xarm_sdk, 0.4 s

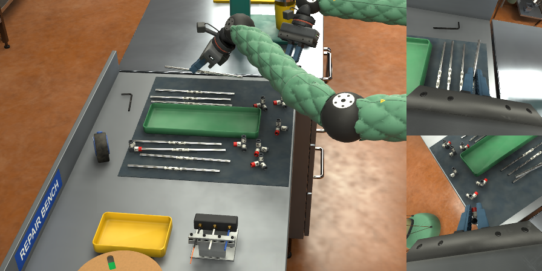R 924 361 980, -24 60 -76, 93 37 0, 12. L 1130 559 959, 57 40 -72, 58 -81 1, 7. Camera -308 1536 1990, 66 -46 -60, -59 -80 -5
right.set_servo_cartesian([923.7, 360.6, 979.6, -179.8, -40.3, 111.5])
right.set_gripper_position(97)
left.set_servo_cartesian([1130.0, 559.4, 958.6, 179.5, -44.0, 35.9])
left.set_gripper_position(55)

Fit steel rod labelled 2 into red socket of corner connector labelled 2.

right.set_servo_cartesian([924.9, 361.1, 978.9, -179.7, -40.4, 111.6])
right.set_gripper_position(4)
left.set_servo_cartesian([1090.0, 548.4, 970.6, 179.7, -43.7, 17.7])
left.set_gripper_position(0)
